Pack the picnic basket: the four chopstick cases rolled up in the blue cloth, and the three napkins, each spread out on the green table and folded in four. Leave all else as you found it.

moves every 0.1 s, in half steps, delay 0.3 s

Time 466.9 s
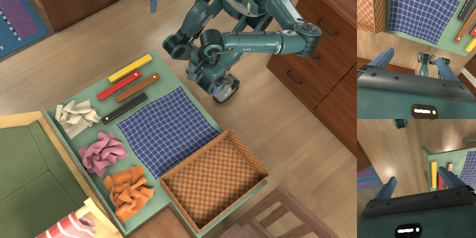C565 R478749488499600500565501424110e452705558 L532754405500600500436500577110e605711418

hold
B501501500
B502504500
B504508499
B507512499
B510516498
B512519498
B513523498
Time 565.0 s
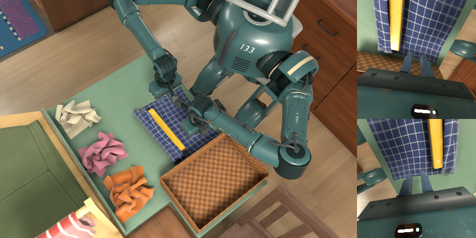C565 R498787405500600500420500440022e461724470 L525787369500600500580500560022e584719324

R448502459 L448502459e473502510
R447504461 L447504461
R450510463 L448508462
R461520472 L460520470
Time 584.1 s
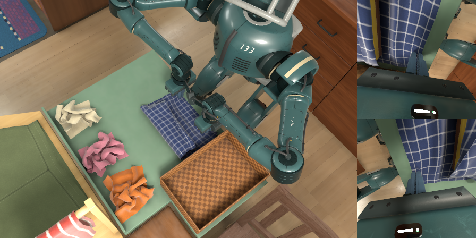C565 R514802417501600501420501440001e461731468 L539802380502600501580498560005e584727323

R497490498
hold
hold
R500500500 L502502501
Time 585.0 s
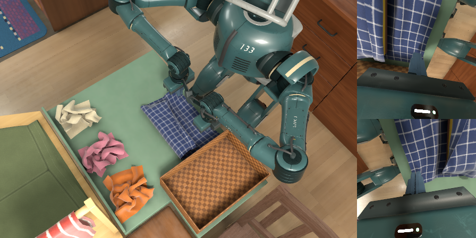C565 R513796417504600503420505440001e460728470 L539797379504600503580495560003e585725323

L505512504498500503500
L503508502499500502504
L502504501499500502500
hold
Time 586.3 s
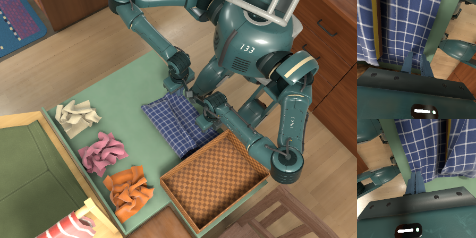C565 R513796417504600503420505440001e461729470 L540802381500600500580500560020e584727323

hold
L500508500
L500506500
L500504500
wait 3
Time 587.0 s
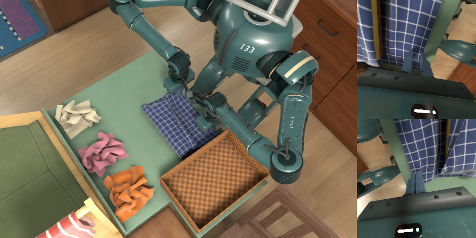C565 R513797417504600503420505440001e461729470 L540803381500600500580500560020e583728323

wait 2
L500506500500500500494
L498506499
L498504499501500498493
L497504498
L497506498500500500497
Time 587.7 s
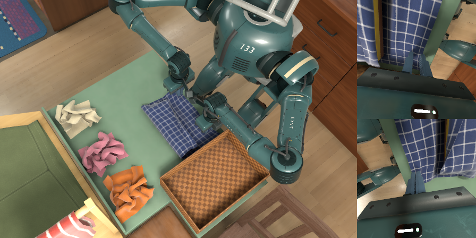C565 R513796417504600503420505440001e460728470 L540803381499600499580501560015e583728323

L495506496
L497506498500500500495
L495504496
hold
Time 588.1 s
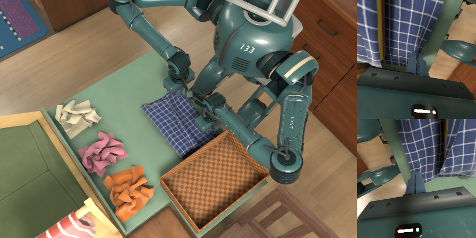C565 R513796417504600503420505440001e460729470 L539803380500600500580500560005e583728323

L497506498
hold
hold
hold
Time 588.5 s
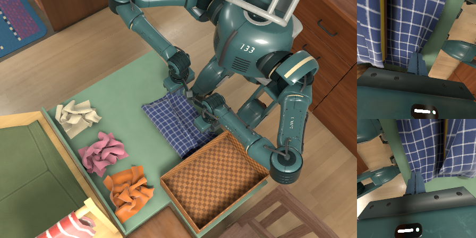C565 R513796417504600503420505440001e460729470 L539803380500600500580500560002e583728323

L500504500
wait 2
R500498500 L498500499501500498500
R498496499 L498496499
R497490498 L497486498501500498500
R495486496501500498500 L495476496502500497500
R494482495502500497500 L493470492504500495500
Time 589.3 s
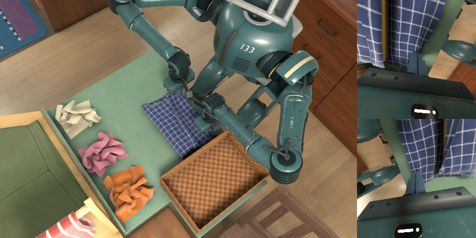C565 R513796417504600503420505440001e461728470 L538803380500600500580500560002e583728323

R490480493504500495500 L490468490504500495500
R489478492504500495500 L487468491505500494500
R487478491504500495500 L485470489506500492500
R484478488504500495500 L484472488506500492500
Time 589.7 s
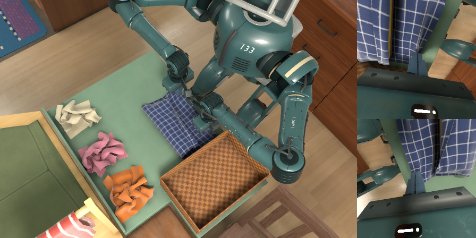C565 R512794416505600504420506440001e461727470 L537798379502600502580497560002e584726323

R481480486505500494500 L482474487506500492500
R479482485506500492500 L481476486507500490500
R477482483507500490500 L479480485507500490500
R477482483507500490500 L479484485507500490500
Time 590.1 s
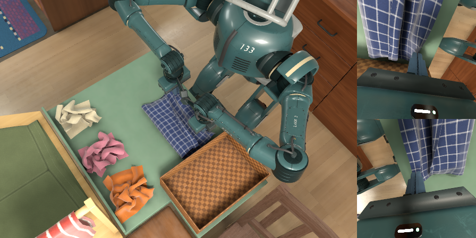C565 R509789414508599506421511440001e461726471 L535791376508600506579490560002e585724323

R476484482507500490500 L477486483508500489500
R476488482508500489500 L477488483509500487500
R476490482511500485500 L476490482511500485500e476496509
R476494482512500484500 L476492482511502485500e473500510
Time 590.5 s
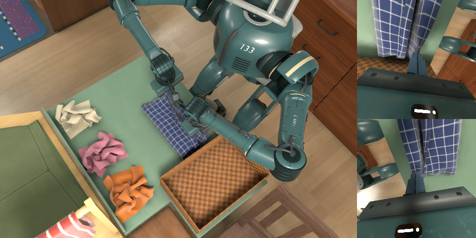C565 R504784410515598511422519441001e461726470 L530787373515598512578481559002e583724324

R475494484512500484500 L476492482512500484500
R476496482512500484500 L476496482512500484500
R474498481512500484500 L476498482512500484500
R474504481515500483500 L476502482512500484500
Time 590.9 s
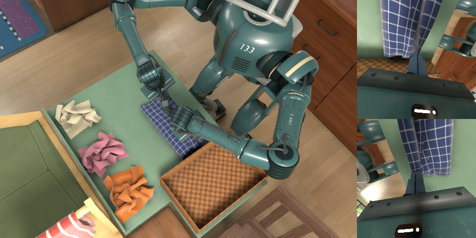C565 R499782406525595519424531443001e461728467 L525784369525595519576468557002e578724325

R475506484513500485500 L477506483512500484500
R477510483512500484500 L479508485510500483500
R477512483511500485500 L481510486510500483500
R477516483511500485500 L479512485511500485500
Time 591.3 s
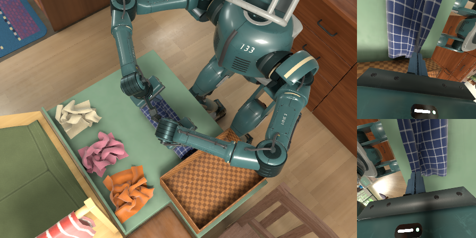C565 R494781402537589528429546447001e463731461 L520783365537589528571454553002e571727328

R479516485511500485500 L479514485511500485500
R478520486511500485500 L482516487511500485500
R479522487509500487500 L484516488509500487500
R484522488507500490500e521502461 L485516489507500490500
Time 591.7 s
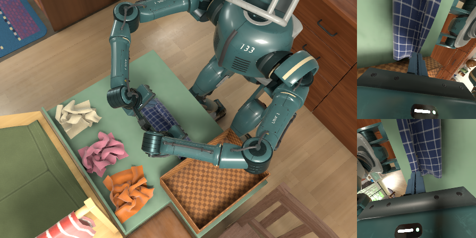C565 R489784398547581535435558451001e465736454 L515785362547581536565441548002e563732331

R487518491508500493500 L487516491504500491500
R490512493505500496500 L492512494502500494500
R495510496502500497500 L495508496502500497500
R498504499
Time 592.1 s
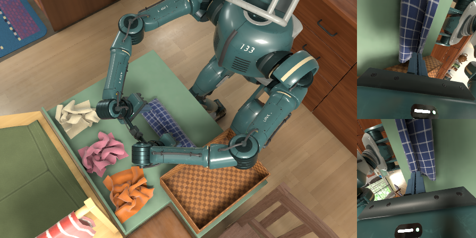C565 R484788395555573541442568456001e470739446 L512789359554573542558432544002e556737336

R500502500
hold
hold
hold
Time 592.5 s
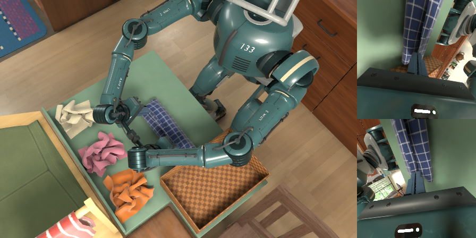C565 R483790394557571542443571458001e473741443 L511791358557570543556429542002e553739339

hold
hold
hold
hold
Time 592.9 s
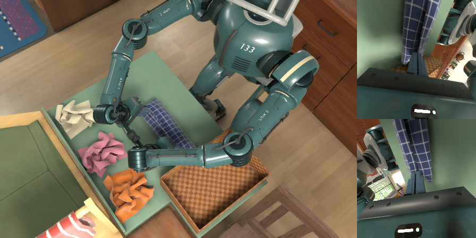C565 R483790394556571542443571458001e473741443 L511790358556570543556429542002e553739339

R503500502 L503500502499500502500
R509500504499500502500 L506500505
R512500507496500505500 L510500507498500503500
R517500507495498506500 L513500509495500506500
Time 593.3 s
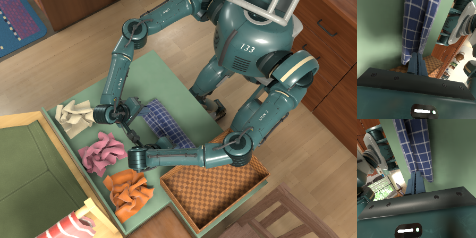C565 R483790394556571542443571458001e473741443 L511790358556571543556429542002e553739339

R517500507495500506500 L515500511495500506500
R517500507496500505500 L513500509496500505500e518484489
R514500508498500503500 L510500507496500505500
R510500507498500503500 L508498506
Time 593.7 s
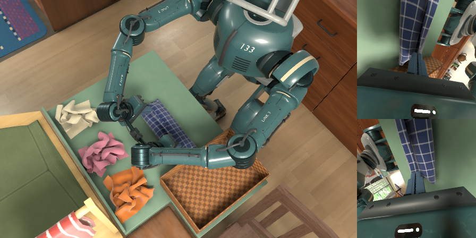C565 R486791396554573541441568456001e470739446 L513791360554573541558432544002e556738336

R505500504 L505500504
hold
L500500500500500500500
hold
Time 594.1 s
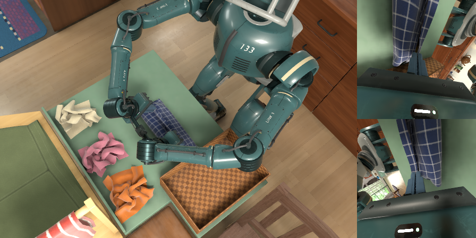C565 R489791397551576539439565454001e468738450 L515790362552576539561435546002e560735333

hold
L500502500
R500504500 L500504500
R500506500 L500506500
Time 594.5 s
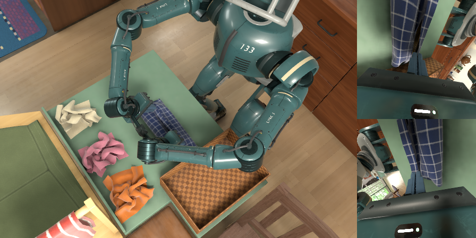C565 R489791398551576539439564454001e468738450 L515790362552576539561435546002e560735333

R500506500 L500506500
R500506500 L500506500
R500506500 L500506500
R500504500 L500506500
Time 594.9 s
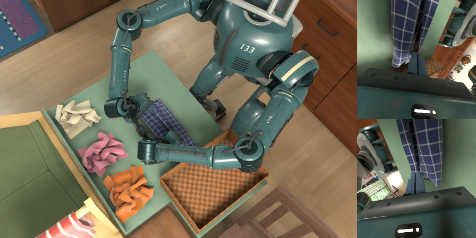C565 R489791398551576539439564454001e468739450 L515791362552576539561435546002e560736333

R500502500
R500502500 L500502500
R500502500 L500502500
R500502500 L500502500
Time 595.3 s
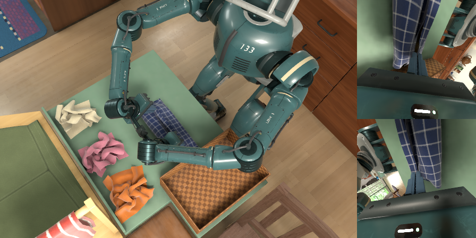C565 R489792398551576539439565454001e468739450 L515793362552576539561435546002e560736333

R500502500 L500502500
R500502500 L499502502
L499504502
L500502500
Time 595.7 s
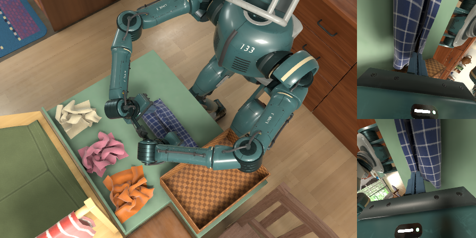C565 R489793398551576539439565454001e468739450 L515793362552576539561435546002e560737333

hold
hold
hold
hold
R502498501499500502500 L502496501499500502500
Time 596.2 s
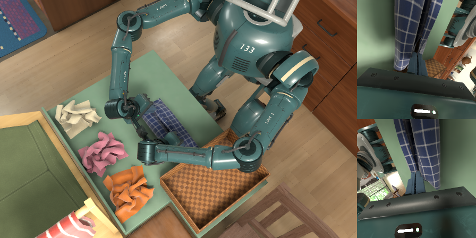C565 R489793398551576539439565454001e468740450 L515793362552576539561435546002e560737334

R502492501498500503500 L502492501498500503500
R503482502495500504500 L503486502495500506500
R506476505492500507500 L506480505494500508500
R510472510492500511500 L510474507492500511500
R513470512489502515500 L513474509491500513500
R518476516488500516500 L516478512488500516500
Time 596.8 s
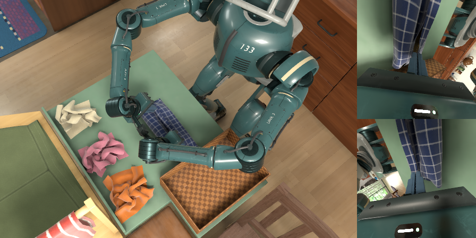C565 R489791398550578538438562453001e467738451 L515792362550578537563438547002e561735333

R520482517487500518500 L519486514489500519500
R524486518486500519500 L523490517487500521500
R526490519487500518500 L526494519487500518500
R527494520487500518500 L526496519487500518500e535474489
